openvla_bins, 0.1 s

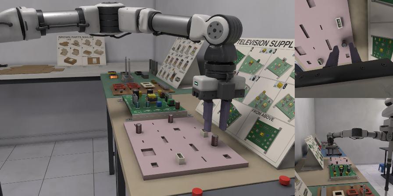R 165 67 601, -1 97 25, 98 -5 21, 29. Base. Camera 279, 0 -97 -25

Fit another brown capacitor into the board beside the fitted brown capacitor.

128 130 128 128 128 128 68 128 128 128
